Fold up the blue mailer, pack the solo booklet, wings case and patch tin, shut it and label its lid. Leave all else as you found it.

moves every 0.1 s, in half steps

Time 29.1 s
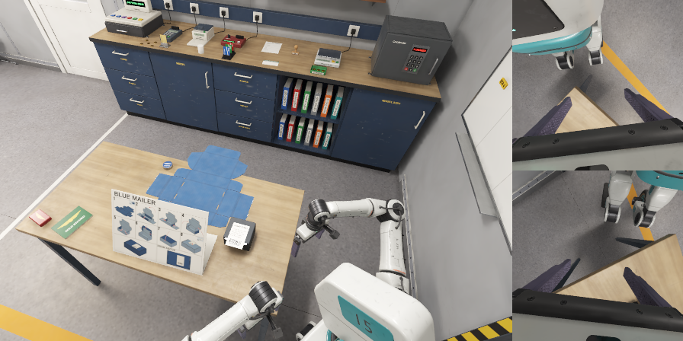C548 R562762380500600500419500441128e635712390 L511758308500600500419500441128e452704263

R500500500500500500460 L500500500500500500460
R494494494500516500460 L490496504500484500460
R483484486500540500460 L474488511500460500460
R476476481500554500500 L466482514500446500460
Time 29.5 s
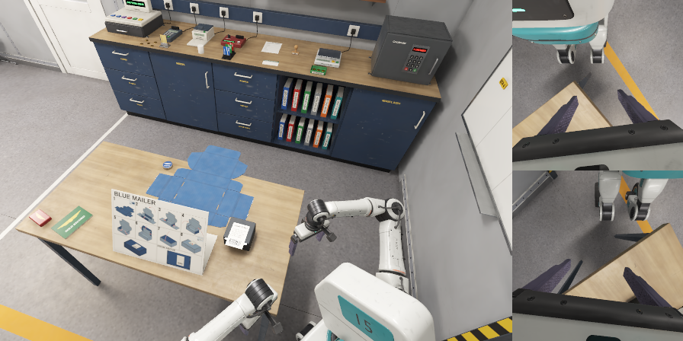C548 R560760378500600500409500458124e633710390 L508756309500600500432500426085e452704262

R476476478500558500500 L463482514500442500460
R476476478500560500460 L464482515500440500460e500488477
R476476478500560500460e478468491 L463482516501440501460e503484480
R476476478499558501460e479468490 L463482516501442501462e503488483
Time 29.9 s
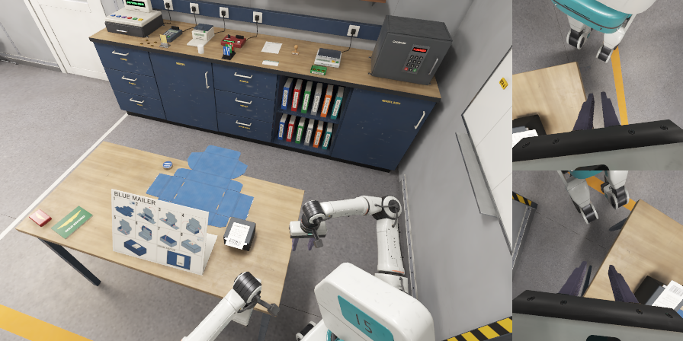C548 R555755373500600500400500501042e627704389 L500752313500600500471500404007e452702257

R475476480499558501460e478470488 L464482515500442500500e503490486
R475478480500558500467 L464482515500442500500
R476476478500560500500 L463482514500442500500
R476476478500560500500 L463482514501440501500
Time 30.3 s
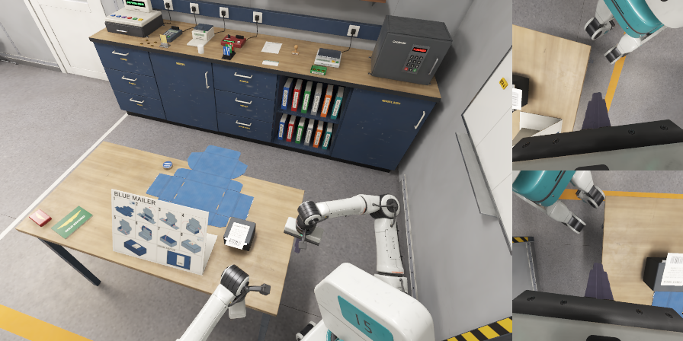C548 R549750369500600500410500544000e621698386 L492748316501600500516500401000e452700255

R475476480500558500500 L463482516500440503500
R476476478500558500500 L463482516499442501500
R476476478501560501500e482466481 L464482515500442500500e506486494
R482482484501544501500e489472483 L473486509501458501500e506486492
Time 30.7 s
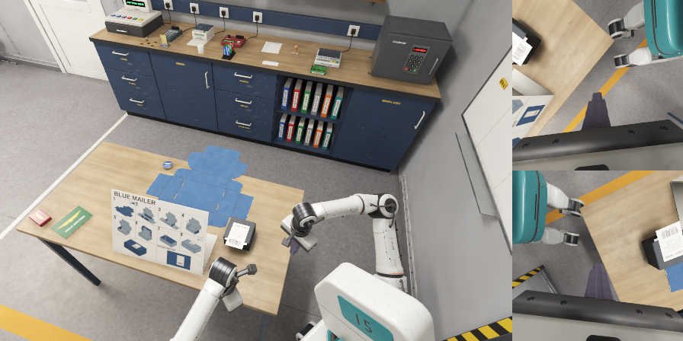C548 R544744364500600501437500578000e616691382 L484744319500600500556500417000e453698254

R493492493499520501500 L489494503501482501500
L499500501
L501500501500500500500
hold
hold
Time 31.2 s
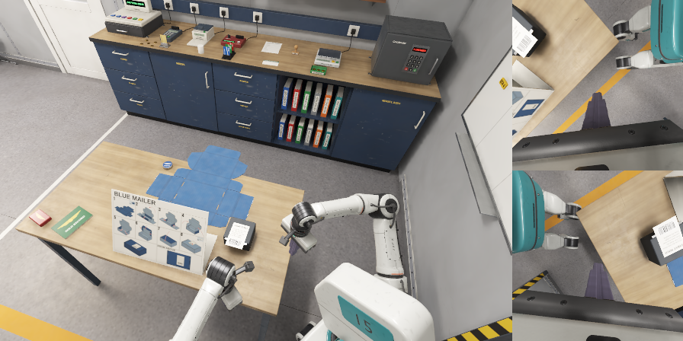C548 R544744364500600500441500581000e616690381 L483744319500600500560500420000e454697253

B500500498
B500500492
B499500484
B499500475
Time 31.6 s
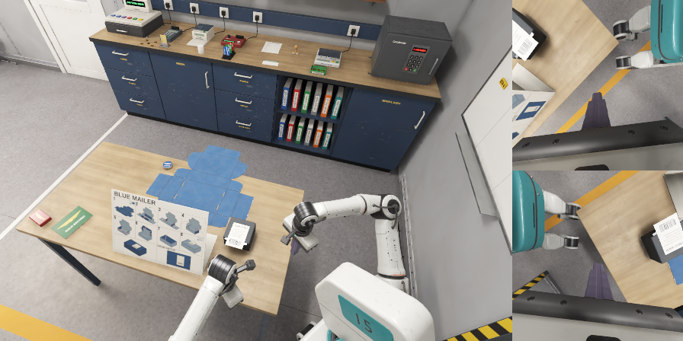C548 R546744364500600500443500582000e618690380 L485744321500600500557500418000e453697256

L501500501 B499500467
R501500501 B499500460
B499500453
B498500446
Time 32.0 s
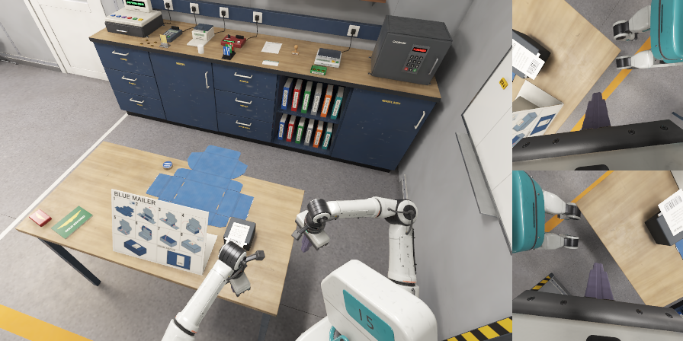C548 R558744367500600500453500588000e631690374 L492744332500600500547500412000e453697271

B498500440
B498500435
L501500501 B498500430
B498500426
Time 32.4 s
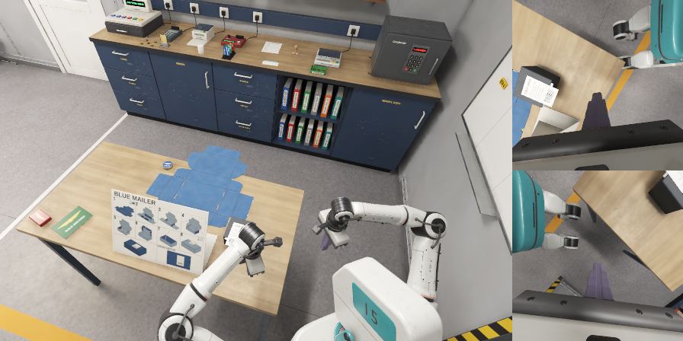C548 R575744369500600500468500595000e651690361 L503744345500600500532500405000e456697294

R501500499 B497500423
B497500420
B497501418
B498501418
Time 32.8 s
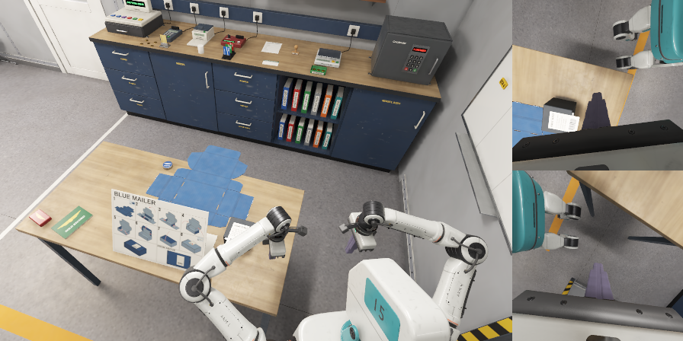C548 R598744365500600500492500600000e671690340 L524744359500600500509500400000e466697322

R500500500 B498500418
B497500418
B497500419
B498500422
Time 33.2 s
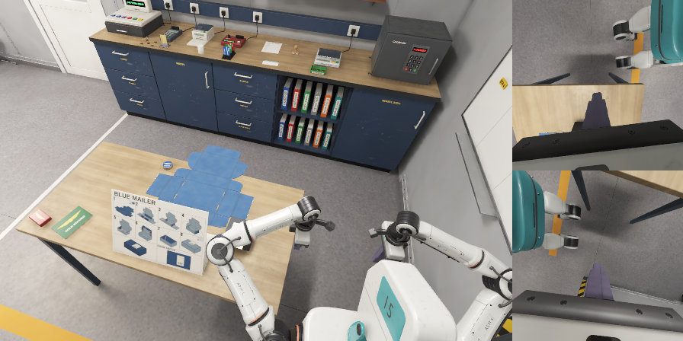C548 R625744355499600500520500598000e686690314 L551744370500600500481500402000e482697347

B498500425
B498500429
B498500434
B498500440
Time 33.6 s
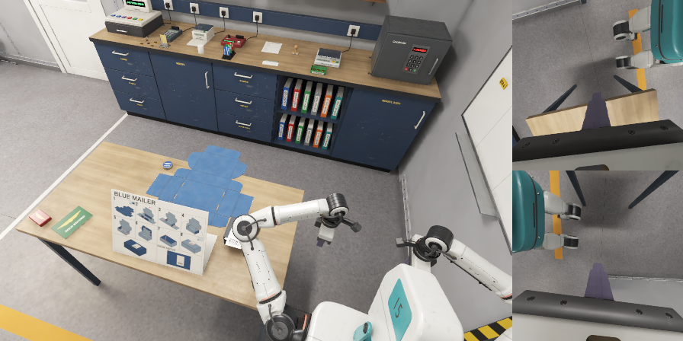C548 R642744342499600500540500591000e693690289 L574744372500600500460500408000e502697365

B498500445
B498500451
B498500459
R499500501 L497500500 B499500467
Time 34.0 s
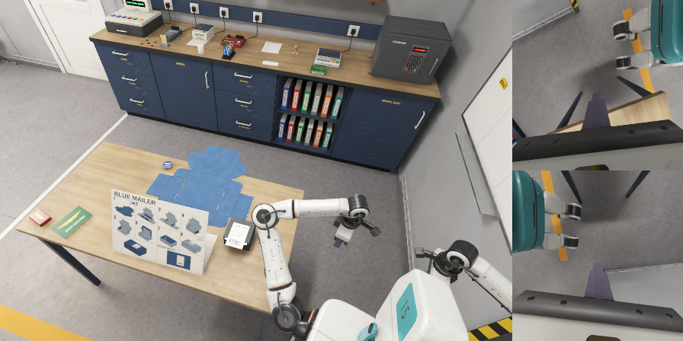C548 R652744332499600500553500585000e695690270 L588744371500600500448500415000e517697375

B499500474
B500500481
B500500490
R499500501 B504500494
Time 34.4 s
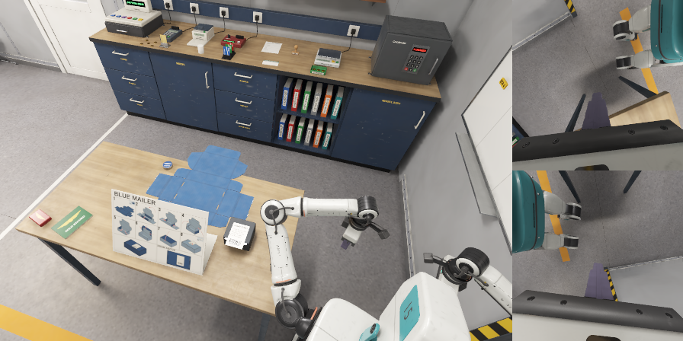C548 R656744326500600500559500581000e695690263 L595744370500600500442500419000e523697378

L499500501 B515500487
B530500474
R506502503 B540499466
R504502501 L504502501 B538499468
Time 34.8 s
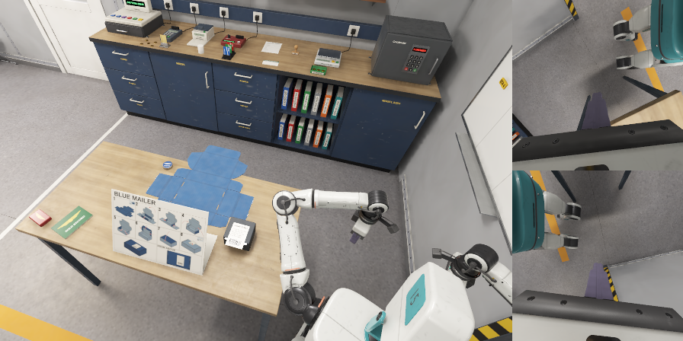C548 R666744330500600500564500577000e701690265 L609744378500600500436500423000e537697391

B526499478
B511500493
R496498499 L496498499 B509500508
B519500521
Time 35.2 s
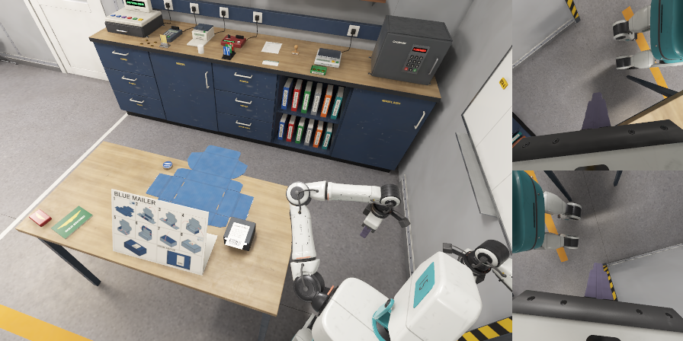C548 R673744333500600500566500575000e706690267 L617744383500600500434500425000e546697398

B534501532
L501504504 B546502541
R500500503 B554502548
B560503553
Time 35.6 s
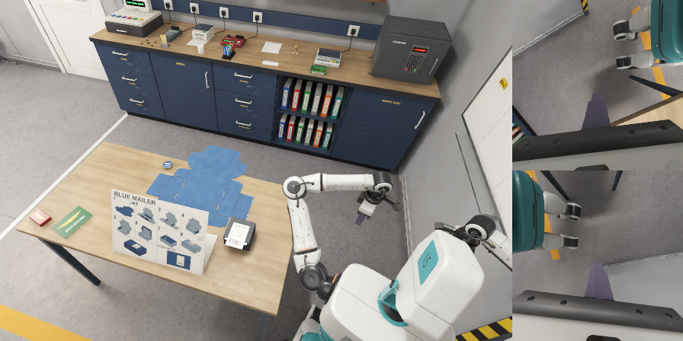C548 R677744353500600500559500581000e718690295 L616744397500600500442500419000e544697406

L500500500 B563503556
B563503556
R499500501 B560503554
B555503549
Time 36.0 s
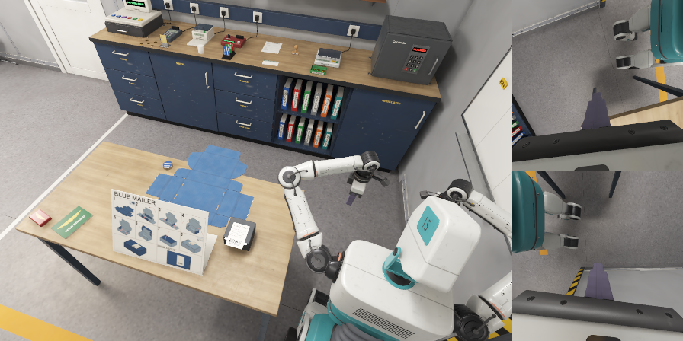C548 R680744393500600500542500591000e730690339 L611744425500600500458500409000e539697419

B547502542
B536501533
B524501522
L500498497 B512500511
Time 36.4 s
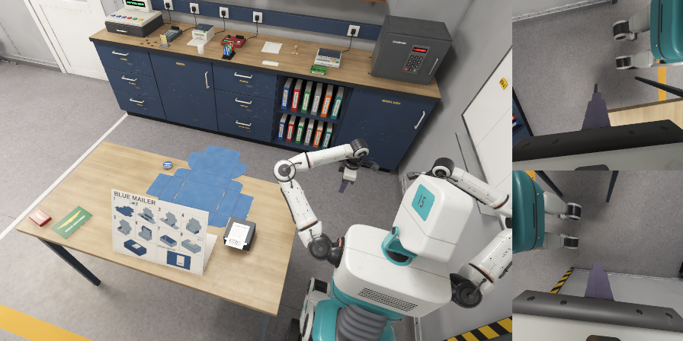C548 R678744416500600499533501595000e733690366 L607744440500600500468500405000e535697426

R501498496 L501498499 B506500503
B510500499
B521500499
B533500500
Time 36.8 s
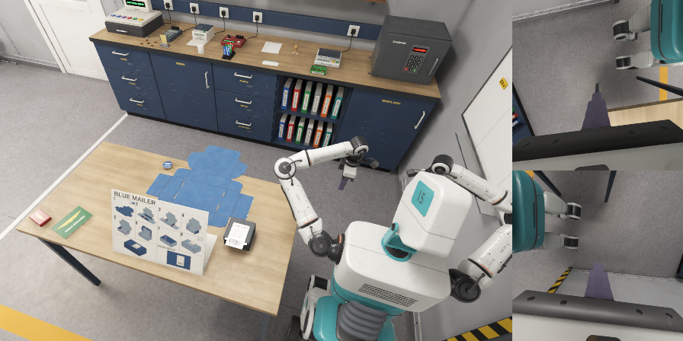C548 R679744420500600500532500595000e735690371 L608744444500600500468500405000e537697431

B543500501
B550500501
B556500501
B562500500
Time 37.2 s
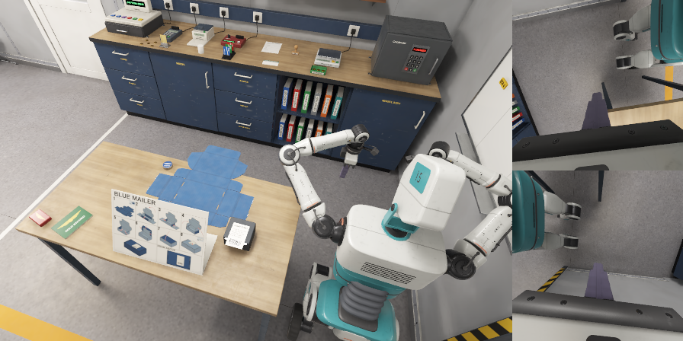C548 R686744440500600500532500595000e741690391 L614744464500600500468500405000e543697450

B566500500
B567500501
B567500501
B566500500
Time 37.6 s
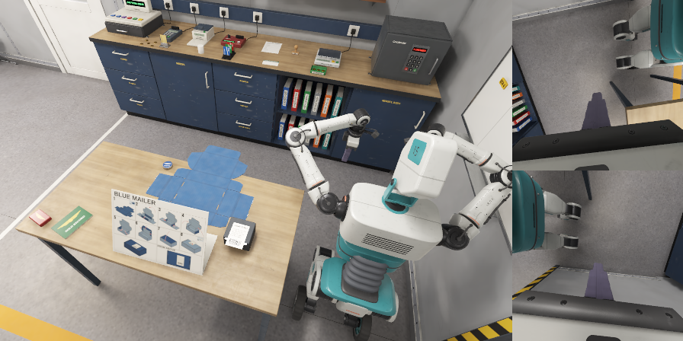C548 R695744468500600500532500595000e751690419 L623744492500600500468500405000e552697478

B563500500
B558500501
R499500499 B551500501
B544500500
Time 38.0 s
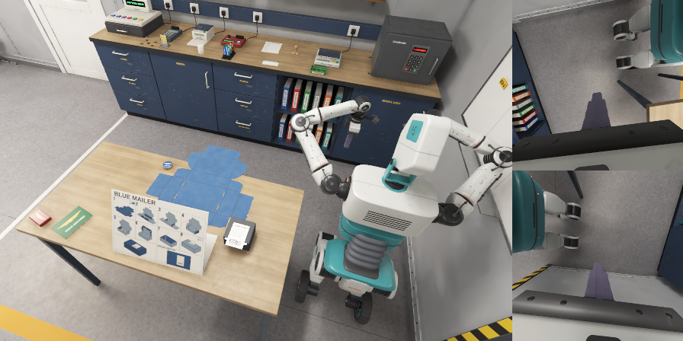C548 R703744492500600500532500595000e759690444 L631744516500600500469500405000e560697502

B535500500
B526500500
B516500500
hold
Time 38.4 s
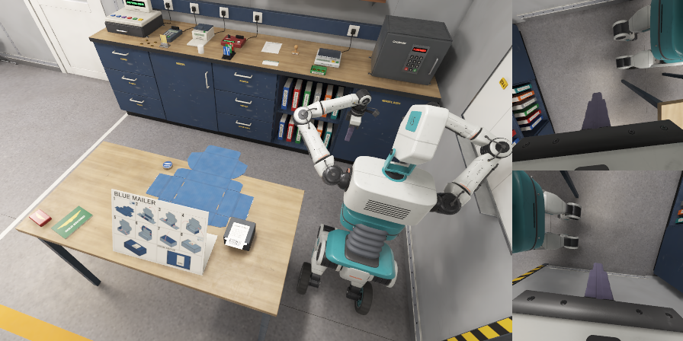C548 R707744504500600500532501595000e762690455 L635744528500600500469500405000e564697514

B503500502
B505500506
B510500511
B515500515
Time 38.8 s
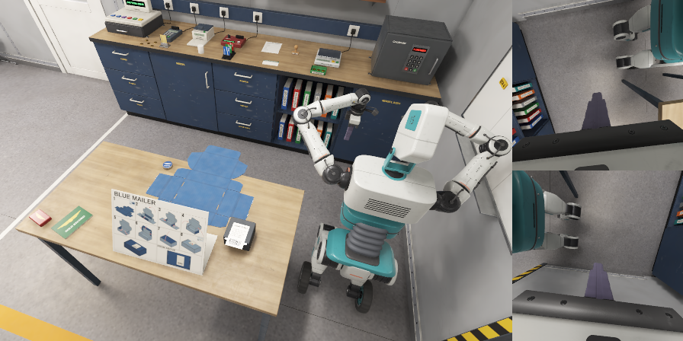C548 R706744507500600500530500595000e763690459 L634744529500600500470500405000e563697514

B520500519
B524501523
B527501526
R499500501 B531501530
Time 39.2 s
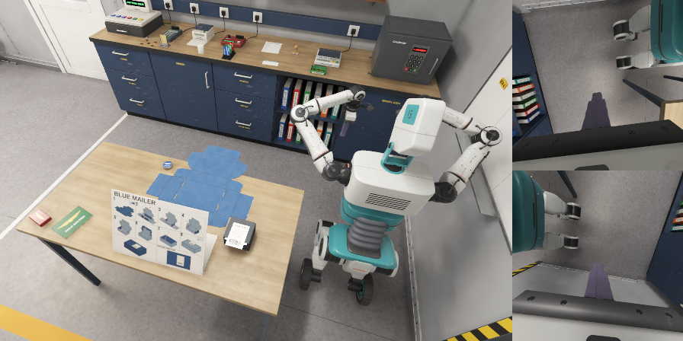C548 R703744520500600500524500597000e763690476 L630744537500600500477500403000e560697518

B534501534
L499502501 B538501538
B542501542
B545502545
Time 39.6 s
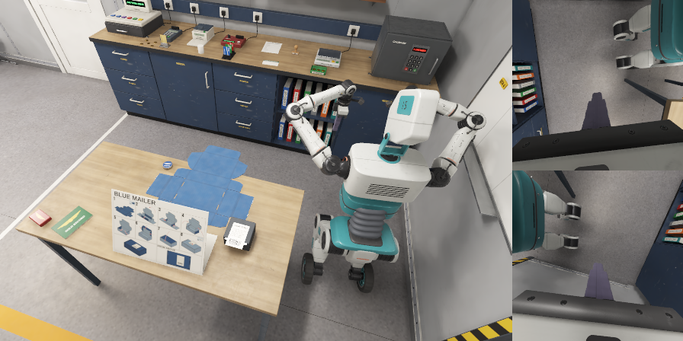C548 R696744541500600500512500599000e760690505 L621744550500600500488500401000e554697522

B548502548
B551503551
R499500501 L500500500 B554503554
B557503557
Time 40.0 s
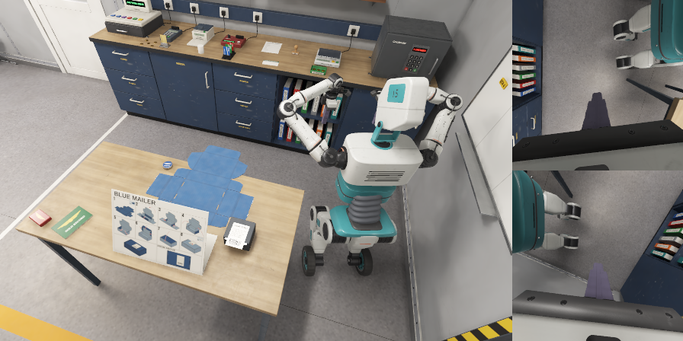C548 R682744568500600500497500600000e751690542 L607744566500600500503500400000e545697528

B560503560
R500500500500498500500 B563503562
B565504564
B566504566
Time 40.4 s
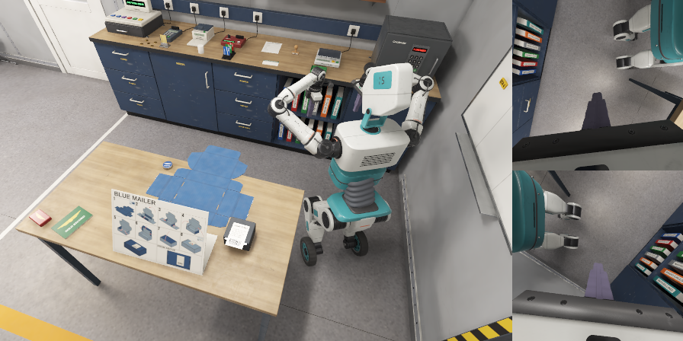C548 R660744598500600500478500597000e733690585 L587744581500600500522500402000e533697533

L499500499 B568504568
B570505570
B572505572
B573505573
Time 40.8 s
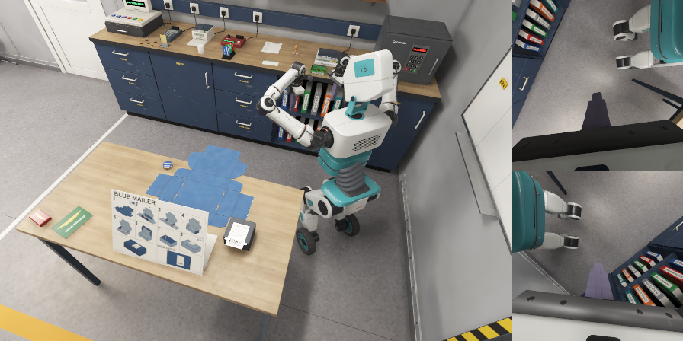C548 R634744623500600500460500592000e703690629 L565744593500600500539500408000e519697535

B574505574
B574505574
B575505575
R499500499 B575505575
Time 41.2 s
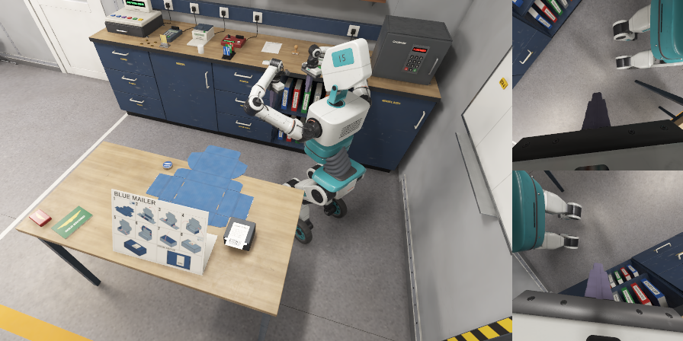C548 R591744648500600500438500579000e662690667 L532744602500600500561500421000e504697535

B575505575
B575505575
B575505575
B574505574
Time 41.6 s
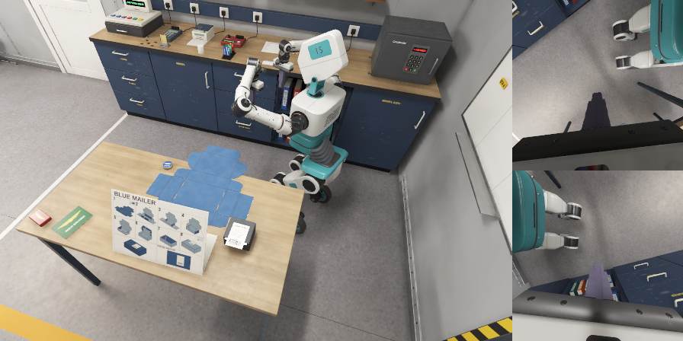C548 R548744661500600500422500562000e613690696 L501744602500600500578500437000e489697531

B574505573
B573505572
B571505571
B569505570
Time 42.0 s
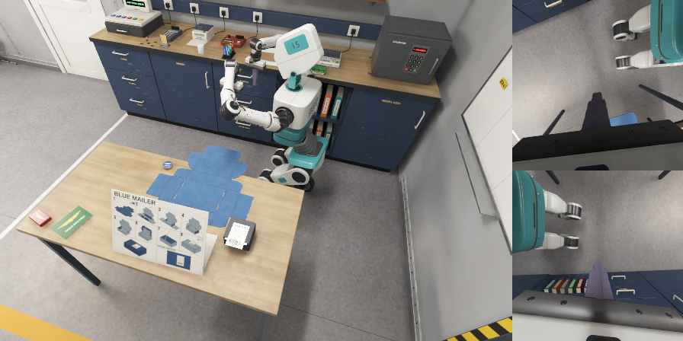C548 R510744664500600500411500546000e560690712 L475744597500600500588500453000e475697524

B568504568
R500500500 B566504566
B564503563
B561503561
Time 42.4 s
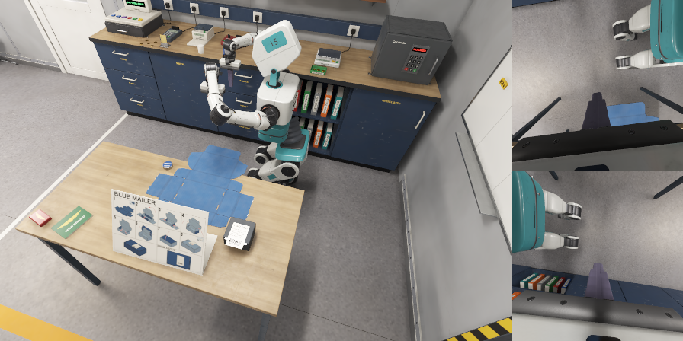C548 R470744659500600500404500527000e510690716 L449744586500600500596500472000e465697515

B559503559
B556503557
B553503553
B550503550
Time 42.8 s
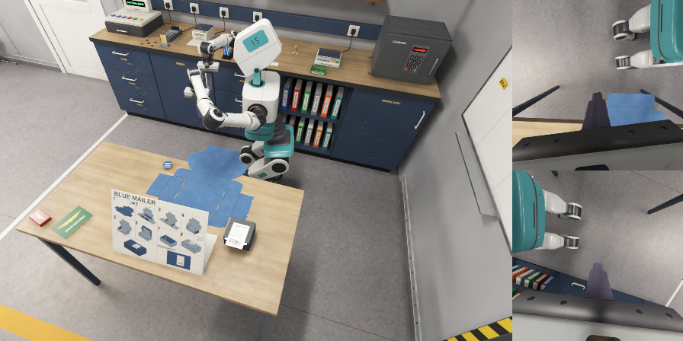C548 R437744648500600500400500510000e467690712 L429744573500600500599500490000e458697506

B547502547
L500500500 B544501544
R501500501 B541501540
B537501537
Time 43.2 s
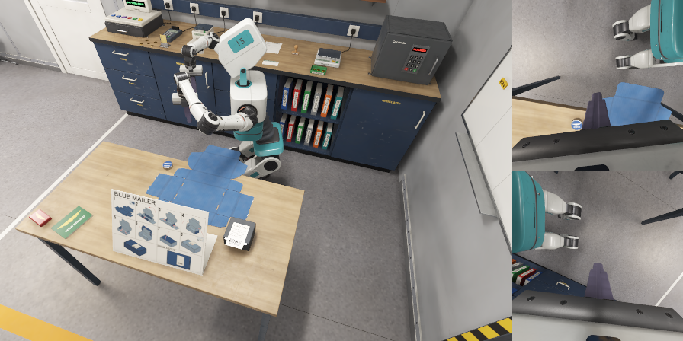C548 R410744634500600500400500494000e435690704 L414744559500600500600500505000e453697498

L500500500 B533501533
B529501529
B526501525
B522500522
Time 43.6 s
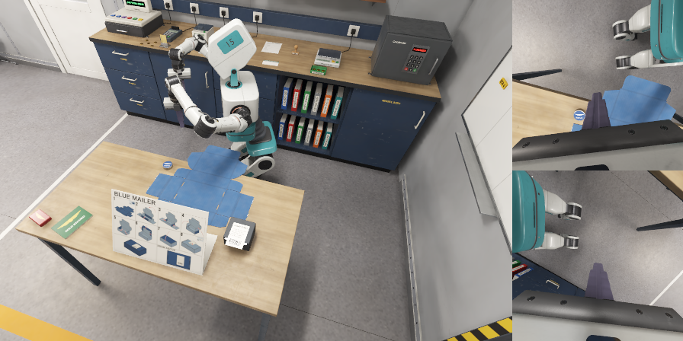C548 R395744624500600500401500485000e414690695 L406744549500600500599500514000e450697492

B517500518
R501500501 L500500503 B513500513
B509500509
R500500500500502500500 B505500505
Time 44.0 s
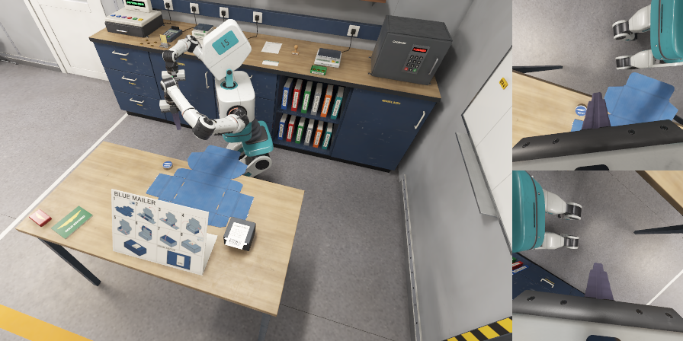C548 R389744619500600500402500481000e404690691 L403744545500600500598500518000e449697490

hold
R501498501
hold
hold
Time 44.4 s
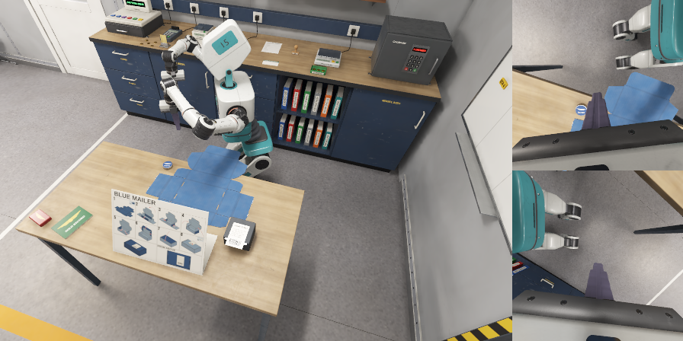C548 R389744618500600500402500482000e404690691 L403744545500600500598500519000e449697489

hold
B502500496
B506500484
B514500466
L497500503 B520499450
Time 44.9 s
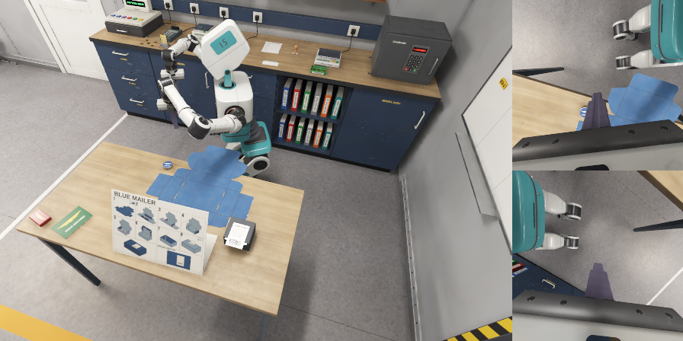C548 R388744621500600500401500485000e405690694 L399744547500600500599500516000e441697491

R497502503 B524499442
B524499441
B522499447
B516499459
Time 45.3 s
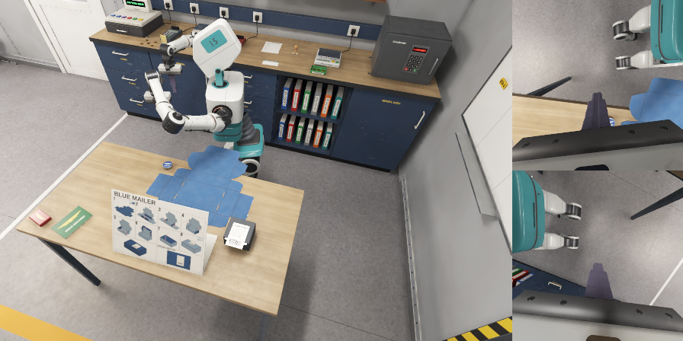C548 R381744637500600500400500502000e411690706 L379744562500600500600500498000e411697500

B509499477
L503500497 B502500495
R501498496 B499500508
B499500516
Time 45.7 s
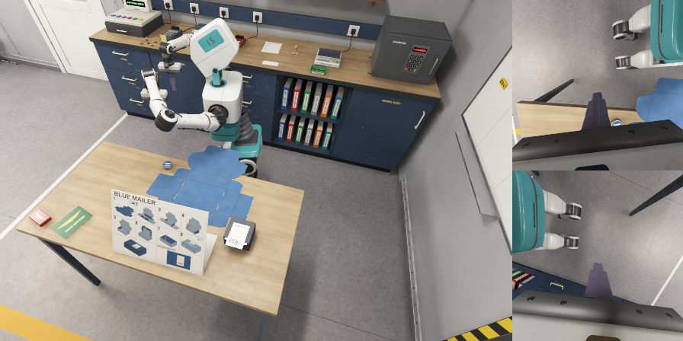C548 R379744643500600500400500507000e412690708 L374744568500600500600500493000e405697502

B500500523
B500500530
L500500497 B500500538
B500500544
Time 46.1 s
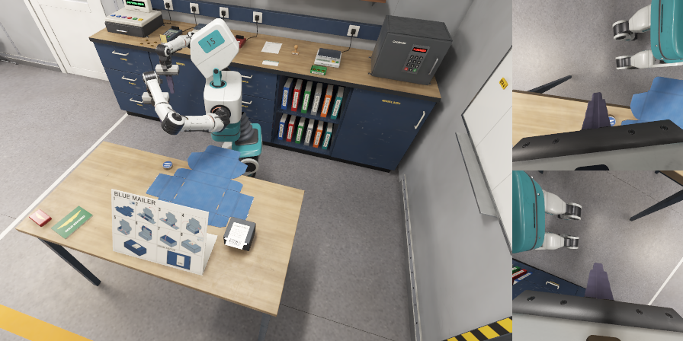C548 R377744634500600500400500498000e403690702 L378744559500600500600500502000e415697496

B500500550
R499500499 B500500557
B500500563
L501500499 B500500567
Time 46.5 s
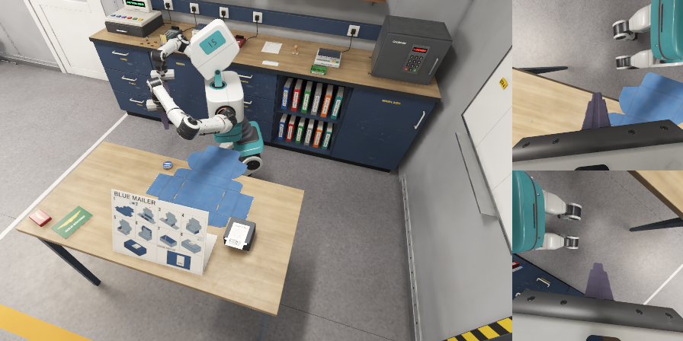C548 R374744619500600500401500484000e388690689 L386744546500600500599500517000e435697488

B500500571
B500500575
R501500499 B500500578
B500500581
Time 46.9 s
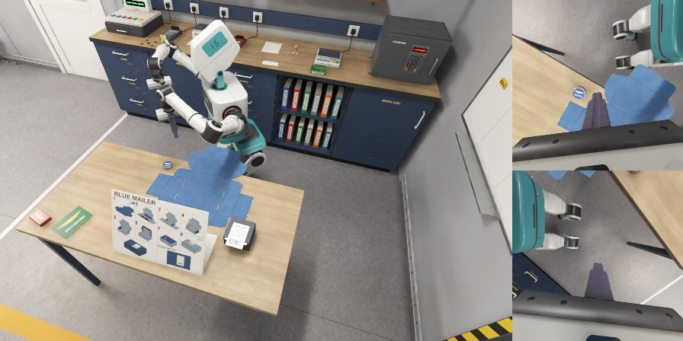C548 R374744594501600500409501460000e372690668 L405744526500600500591500541000e463697483

B500500582
B500500583
B500500583
B499500583
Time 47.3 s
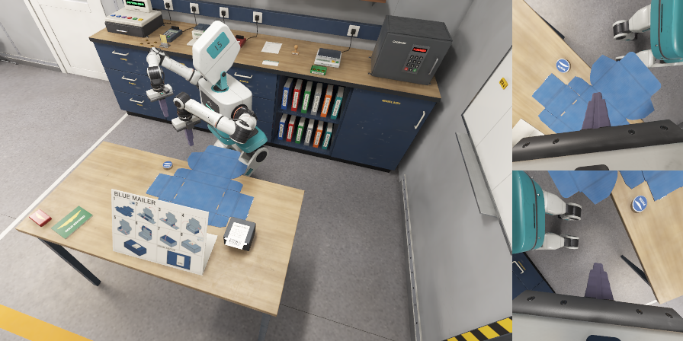C548 R381744570500600500422501438000e360690641 L428744512500600500578500562000e495697485

B499500581
B500500579
B500500576
B500500573
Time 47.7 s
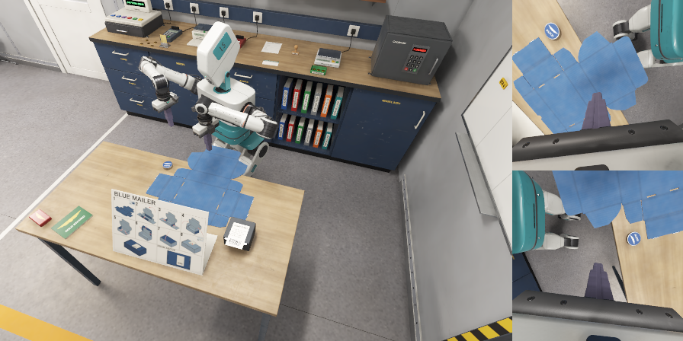C548 R393744550500600500439501421000e356690614 L452744504500600500561500579000e524697494

B500500569
B500500564
B500500558
R499500501 B500500552
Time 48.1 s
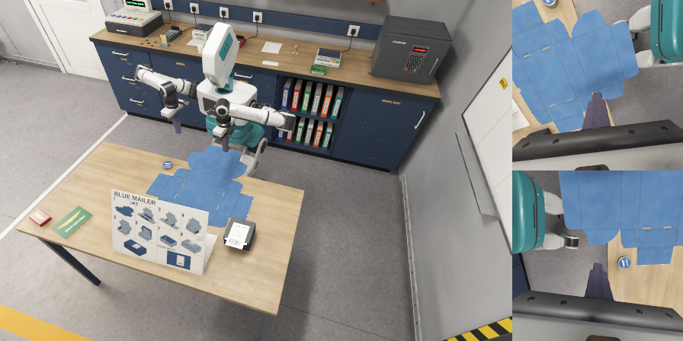C548 R404744537500600500454501411000e357690591 L471744502500600500546500589000e545697506

B500500546
B500500539
B500500532
L497500500 B500500525
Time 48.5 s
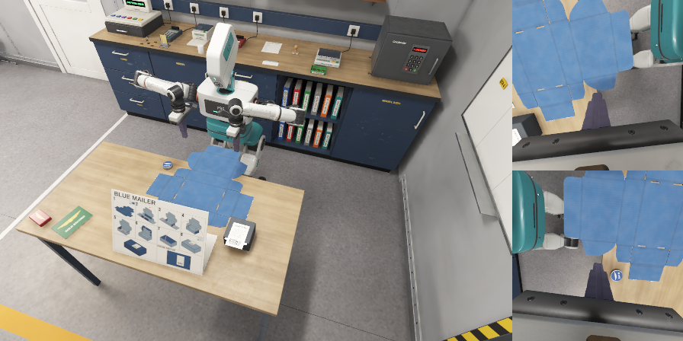C548 R414744528500600500466500406000e360690577 L485744503500600500534500594000e557697516

B500500518
R499500501 B500500510
hold
hold
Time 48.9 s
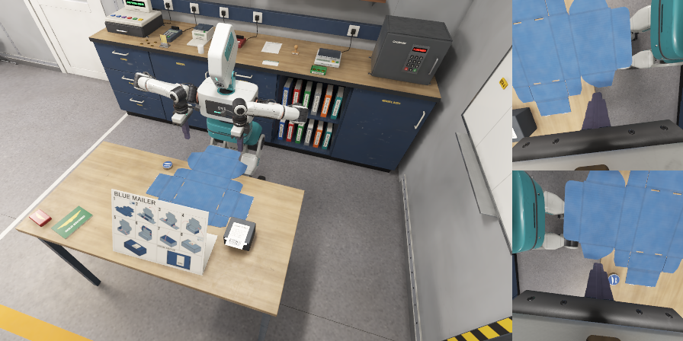C548 R418744526500600500470500405000e361690573 L489744504500600500530500596000e560697519

R465526487500496500540 L471520475496478513540
R433550473500494500540 L440540452491456528540
R419562467500492500540 L427550442490446532540
R423560469500492500540 L430548442488446534540
